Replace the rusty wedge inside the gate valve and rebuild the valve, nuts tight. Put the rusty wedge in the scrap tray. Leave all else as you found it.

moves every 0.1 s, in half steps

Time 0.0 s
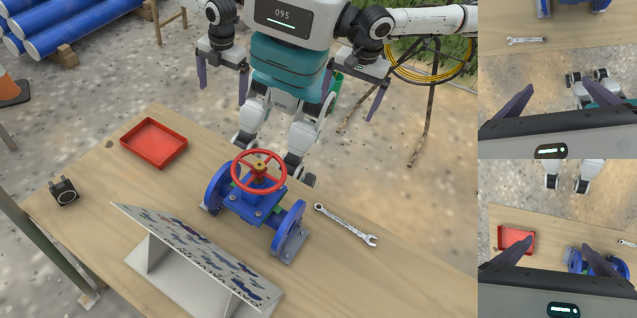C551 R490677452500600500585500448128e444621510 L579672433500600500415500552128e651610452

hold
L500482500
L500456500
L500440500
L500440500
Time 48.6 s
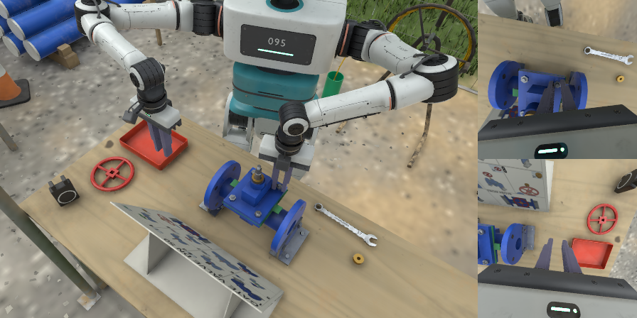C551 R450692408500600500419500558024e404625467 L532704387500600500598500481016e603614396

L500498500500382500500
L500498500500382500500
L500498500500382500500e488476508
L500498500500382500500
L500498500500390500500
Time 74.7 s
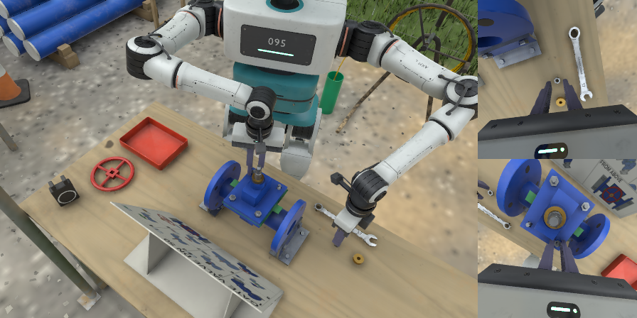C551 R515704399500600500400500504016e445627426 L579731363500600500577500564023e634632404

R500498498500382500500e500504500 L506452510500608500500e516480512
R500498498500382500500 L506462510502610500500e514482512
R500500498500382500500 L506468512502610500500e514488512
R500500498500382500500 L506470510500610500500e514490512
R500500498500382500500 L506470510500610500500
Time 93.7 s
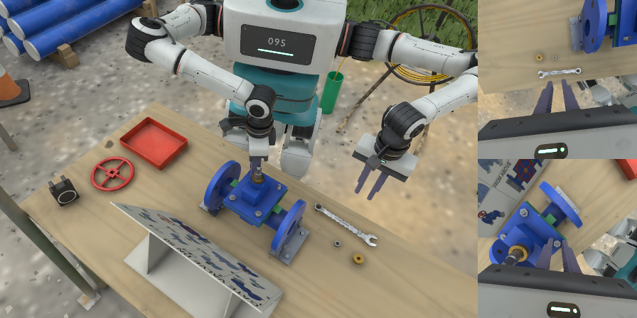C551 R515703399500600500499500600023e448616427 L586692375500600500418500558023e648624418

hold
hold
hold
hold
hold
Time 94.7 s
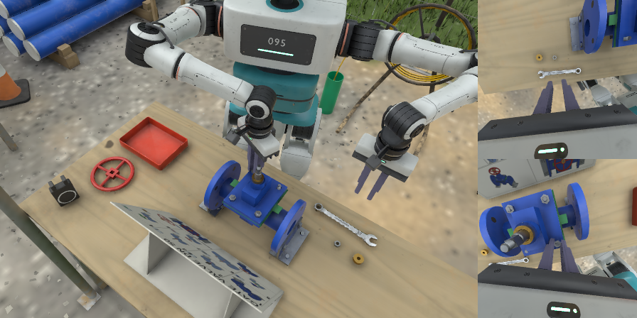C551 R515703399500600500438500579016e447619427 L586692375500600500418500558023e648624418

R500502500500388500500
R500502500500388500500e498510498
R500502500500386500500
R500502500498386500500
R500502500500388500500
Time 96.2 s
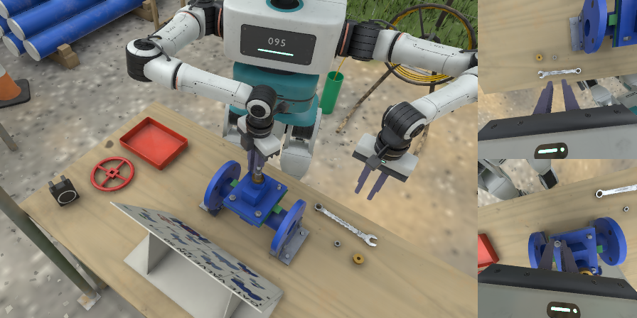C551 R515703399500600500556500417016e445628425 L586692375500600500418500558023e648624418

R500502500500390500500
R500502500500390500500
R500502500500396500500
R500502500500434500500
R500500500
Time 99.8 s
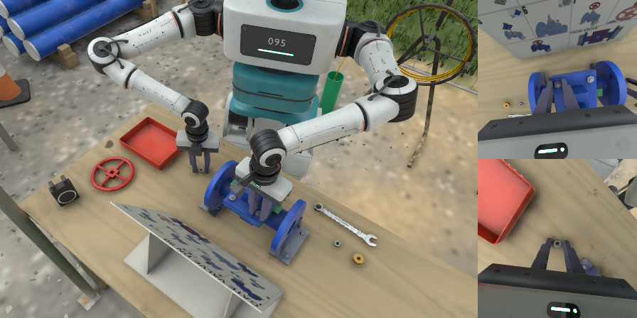C551 R472742428500600500600500494032e408649458 L517704365500600500420500560023e586625392

L500504500500500500477
hold
hold
hold
hold
hold
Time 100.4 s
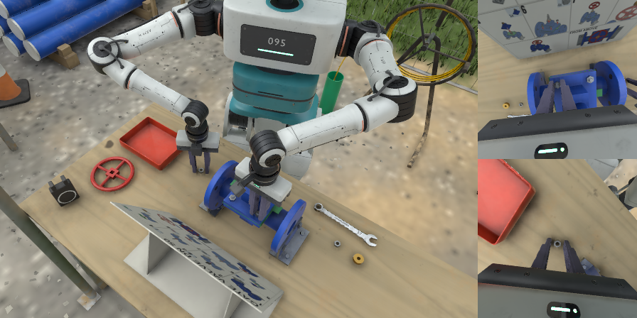C551 R472742428500600500600500494032e408649458 L516704365500600500420500560016e586625392

L502500498500492500500
L502500500500450500500
R500496500500502500500 L502500500500406500500
R498468498500510500500 L502500500500384498500e494484504
R496440496500526500491 L502500500500382498500
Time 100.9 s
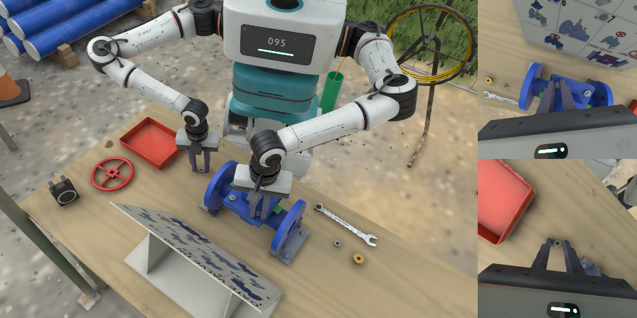C551 R472739428500600500600500490032e407648459 L516704365500600500400500505016e585624393

R490434492500562500500 L502500500500382500500
R486442486502594500500 L500500500500382500500
R484454482502608500500e492482512 L500500500500382500500e494484504
R484462482500610500500e494486510 L500500500500382500500
R482468484500610500500e496492510 L500500500500382500500
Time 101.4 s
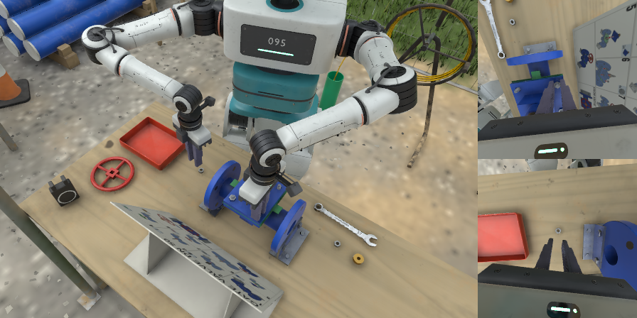C551 R468724424500600500560500420023e405643463 L516704365500600500452500413016e584620394

R482470484500612500500e494488510 L500500500500382500500
R482470482500612500500 L500500500500382500500
R482468482500612500500 L500500500500382500500
R482468484500612500500 L500500500500382500500e490480506
R484470484500610500500 L500500500500382500500
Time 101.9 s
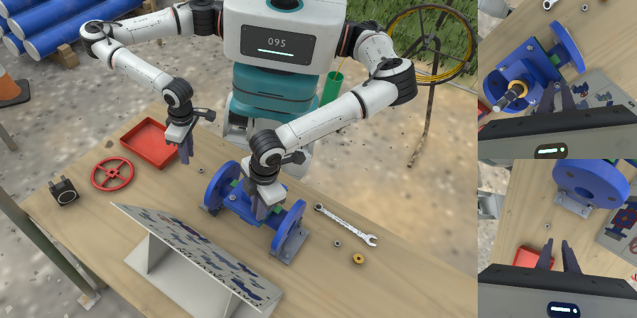C551 R463715420500600500459500409023e403640465 L516704365500600500557500418016e582615395

R484470482500610500500 L500500500500382500500
R482470482500612500500 L500500500500382500500
R482470484500612500500e498484502 L500500500500382500500e486478510
R482468482500612500500 L500498500500382500500
R482468482500610500500 L500498500500382500500e494490504
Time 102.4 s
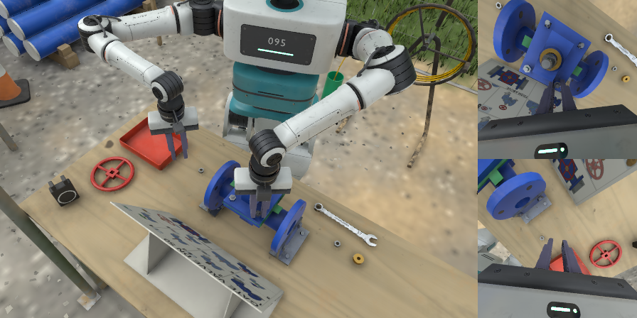C551 R458706415500600500400500491023e403637466 L516704365500600500599500516016e579610397

R482470484502610500500 L500498500500384500500e502502498
R484470484502612500500 L502498500500384500500
R484468484500612502500 L502498500500382500500e500500500
R484468484500610502500 L502498500500382500500
R484468484500610500500 L502498500500390500500e496492504
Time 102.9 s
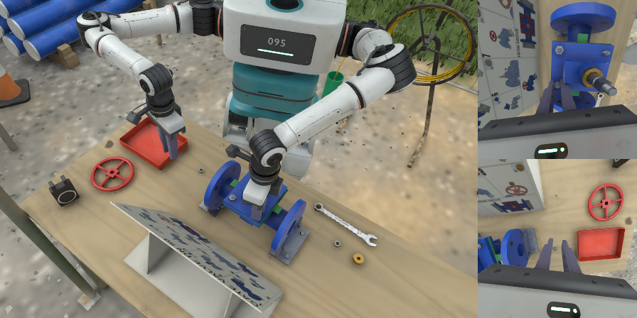C551 R453698411500600500442500582023e403634466 L516704365500600500530500595016e579609398

R482470482500612500500 L502500500500430498500
R484472484500604500500e504482496
R490482490500564500500
R496494498500522500500 L502500500500500500500
hold
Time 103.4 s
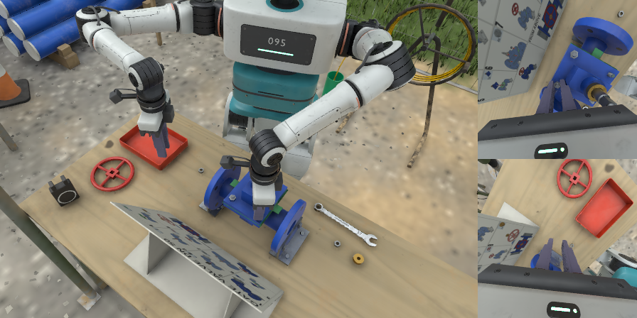C551 R450692408501600500510500599023e403631466 L516704365500600500499500600016e578609398

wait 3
R502500500
hold
R502500500
hold
hold
L502500500500500500510
L502500500500500500507
hold
hold
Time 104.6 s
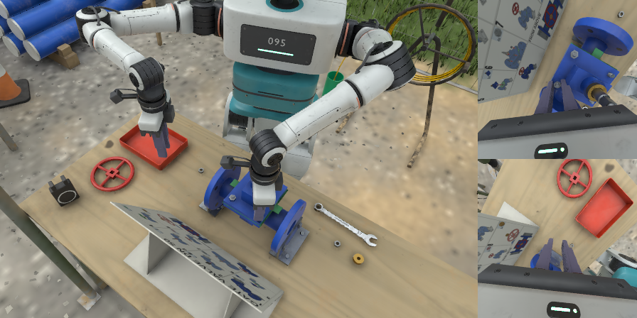C551 R450692408500600500510500600023e403631466 L516704365500600500499500600020e578609398

hold
L500498502500502500500
L500494500500512500500
L500490498500530500500
L500490498500558500500
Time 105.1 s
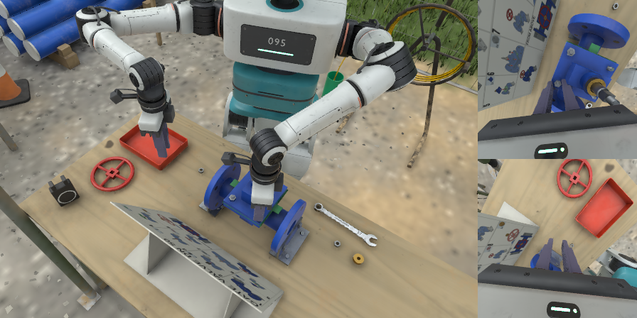C551 R450692408500600500510500600023e403631466 L517702364500600500515500599023e579609398

L500494498500590500500
L500500498500612500500
L500502498500618500500
L500500500500618500500
L500500500500618500500
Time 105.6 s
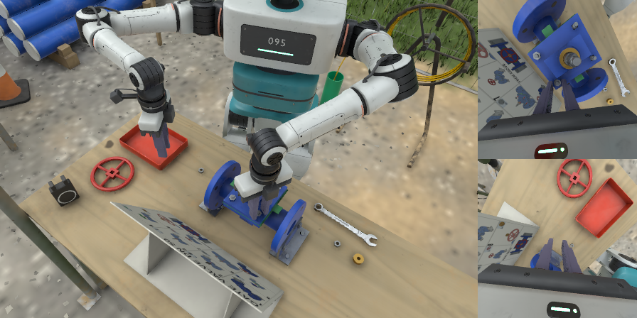C551 R450692408500600500510500600023e403631466 L517702364500600500589500546023e582614395

L500500500500618500500
L500500500500618500500
L500500500500618500500e504512496
L500500500500618500500
L500500500500618500500
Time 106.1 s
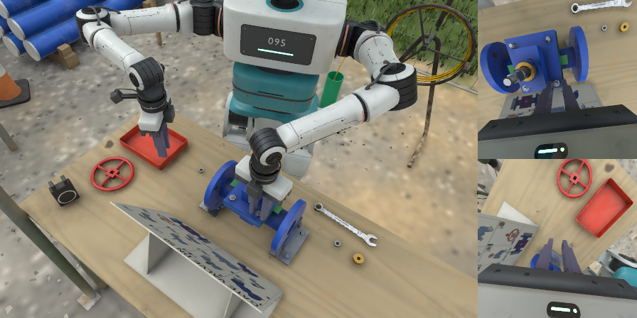C551 R450692408500600500510500600023e403631466 L517702364500600500573500432023e584618394

L500502500500618500500
L500500500500618500500
L500500502500618500500
L500500500500618500500e504508498
L500500500500618500500
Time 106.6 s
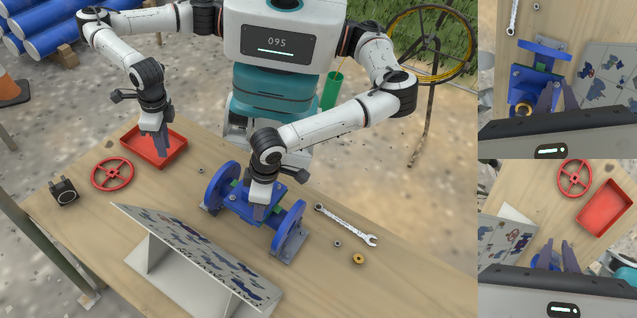C551 R450692408500600500510500600023e403631466 L517702364500600500481500402023e585622393

L500500500502618500500
L500500500502618500500
L500500498500618500500
L500500500500618500500
L500500500500618500500e502504500
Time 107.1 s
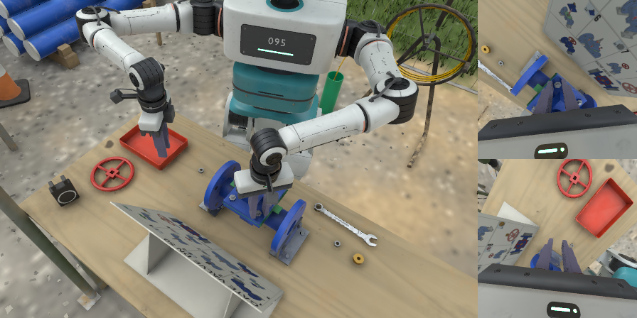C551 R450692408500600500510500600023e403631466 L517702364500600500401500485023e586626392

L500500500500618500500
L500504502500600500500
L500510504500566500500
L498510504500536500500
hold
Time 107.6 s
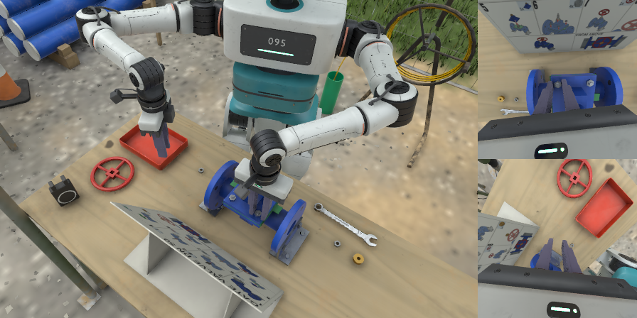C551 R450692408500600500510500600023e403631466 L517704365500600500413500549023e586628392

L500502500500502500477
L500500500
L500500500
hold
hold
hold
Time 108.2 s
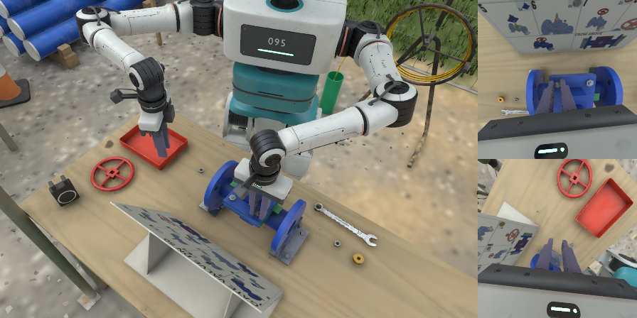C551 R450692408500600500510500600023e403631466 L516704365500600500413500549016e586628392

L500500500500474500500
L500500500500428500500
L500500500500396500500
L500500500500386500500e496484502
L502500500500386500500
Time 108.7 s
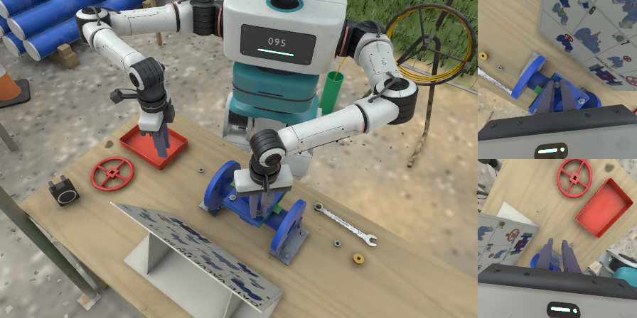C551 R450692408500600500510500600023e403631466 L516704365500600500401500483016e586626392

L502500500500386500500
L502500500500384500500
L502500500500384500500
L502500500500386500500
L502500500500386500500
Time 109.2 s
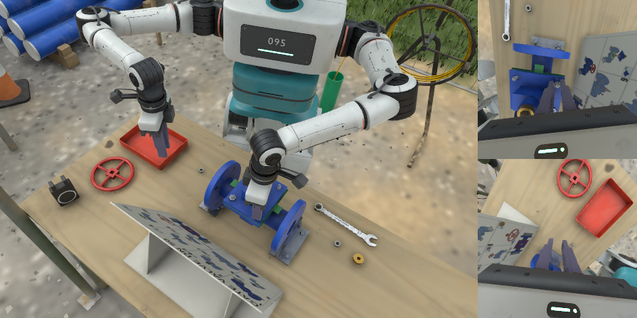C551 R450692408500600500510500600023e403631466 L516703365500600500479500402016e586624393

L502500500500384500500e496482504
L502500500500384500500
L502500500500384500500
L502500500500386500500
L502500500500386500500
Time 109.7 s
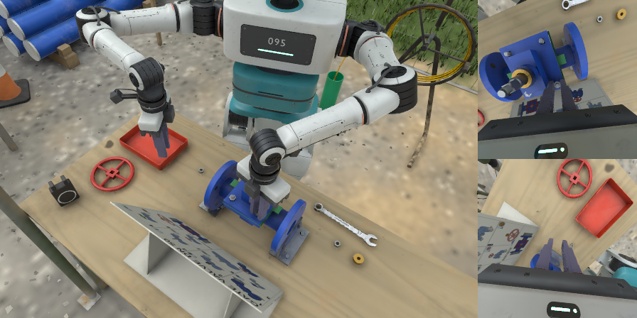C551 R450692408500600500510500600023e403631466 L516703365500600500577500436016e584620393

L502500500500384500500
L502500500500384500500e492480506
L502500500500384500500
L500500500500386500500
L500500500500386500500
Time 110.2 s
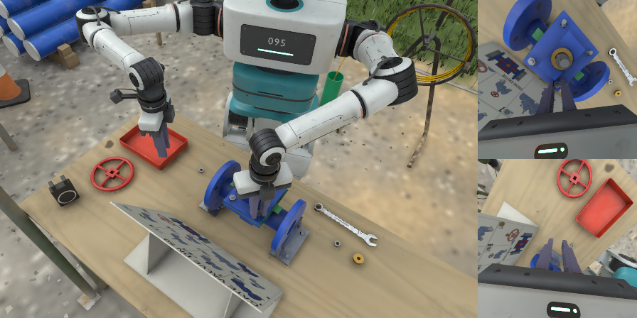C551 R450692408500600500510500600023e403631466 L516703365500600500592500539016e582616395

L500500500500384500500
L500500500500384500500
L500500500500386500500e488478510
L500500500500386500500
L500500500500410500500
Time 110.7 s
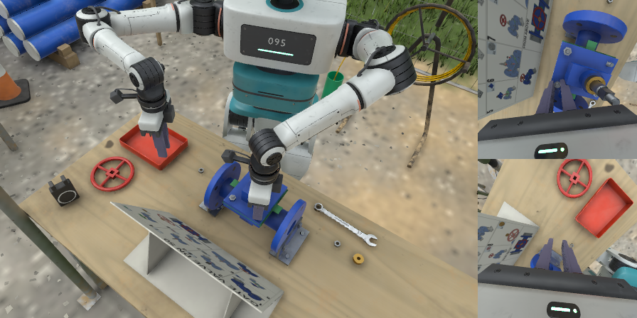C551 R450692408500600500510500600023e403631466 L516703365500600500510500599016e579610397

L500500500500456500500
hold
hold
L500500500500500500510
L500500500500500500507
hold
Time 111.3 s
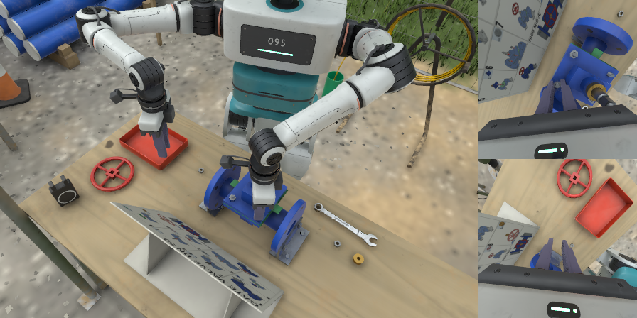C551 R450692408500600500510500600023e403631466 L516703364500600500499500600025e579610398

hold
L500500504500504500500
L502494498500520500500
L502488496500542500500
L502490498500576500500
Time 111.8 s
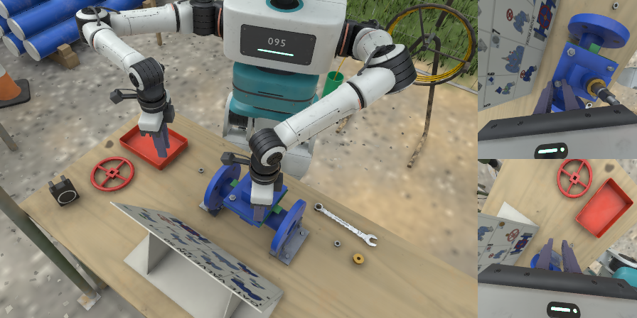C551 R450692408500600500510500600023e403631466 L517702364500600500515500599023e579610397

L500498500500604500500
L500500500500616500500
L500500500500618500500
L500500500500618500500
L500500500500618500500e504514494
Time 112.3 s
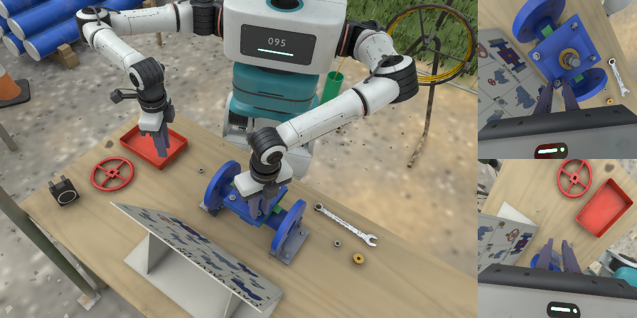C551 R450692408500600500510500600023e403631466 L517702364500600500593500536023e583615395

L500500498500618500500
L500500500500618500500
L500500500500618500500
L500500500500618500500
L500502500500618500500
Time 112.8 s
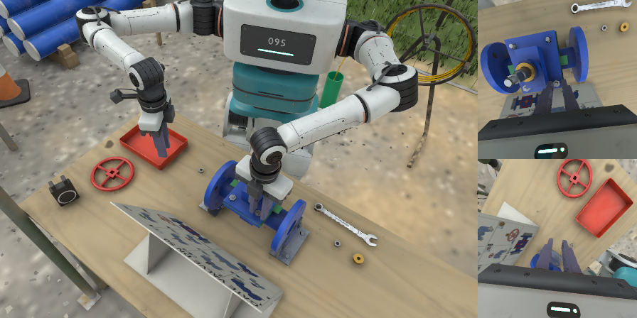C551 R450692408500600500510500600023e403631466 L517702364500600500580500440023e584620394

L500500500500618500500e504508498
L500500500500618500500
L500500500500618500500
L500500500502618500500
L500500500500618500500
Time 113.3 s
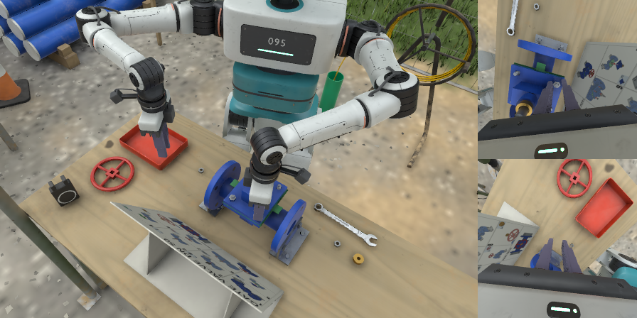C551 R450692408500600500510500600023e403631466 L517702364500600500470500405023e586623393

L500500500500618500500
L500500500500618498500
L500500500500618500500e498506498
L498500500500618500500
L500500500500618500500
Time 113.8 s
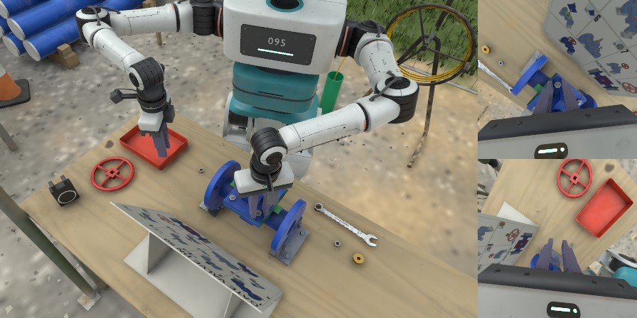C551 R450692408500600500510500600023e403631466 L517702364500600500401500485023e586626392

L500502500500612500500
L500508502500584500500
L498514504500552500500
L498510502500524500500
L500504502500506500477
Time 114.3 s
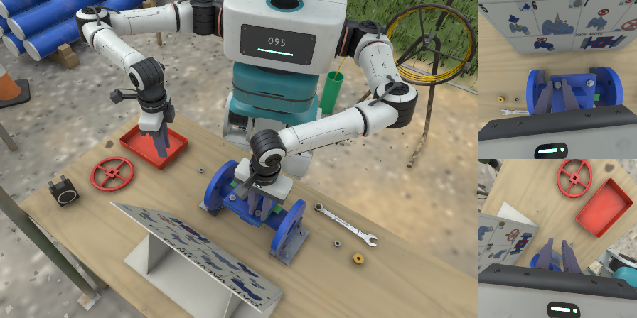C551 R450692408500600500510500600023e403631466 L516704365500600500413500550023e586629392

hold
L500500500
hold
hold
hold
